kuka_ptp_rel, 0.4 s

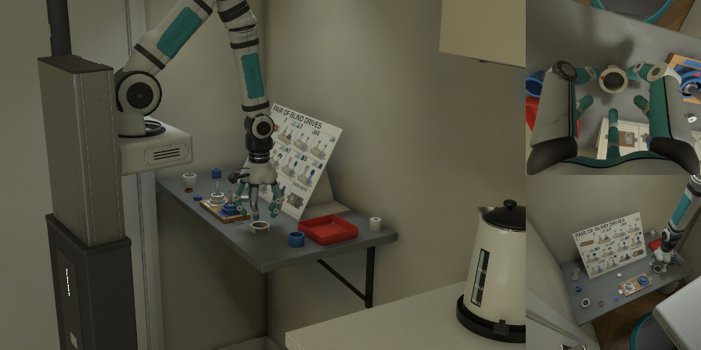R joints 14 34 136 1 10 -58, 387 -79 61, 0 0 -100, 73 68 0, 71, tips 0 -43 146, 41 -13 146, 26 35 147, -26 35 146, -42 -14 147. Torso joints 787. Base. Camera -678 -1673 792, 53 79 -31, 83 -56 -1

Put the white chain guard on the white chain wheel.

PTP_REL {A1 0.12, A2 0.80, A3 -0.28, A4 -0.07, A5 -0.51, A6 -0.05}
